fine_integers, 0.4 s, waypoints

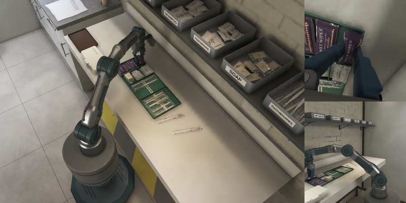R 632 358 31, 7 1 -100, 100 1 7, 25. Base. Camera -61 -843 1422, 32 49 -81, 84 -55 0
63172,35789,3128,21809,21983,814,2470,0,0,0

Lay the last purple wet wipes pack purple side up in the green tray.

63111,35766,2979,21829,21998,810,2376,-11,3,-4
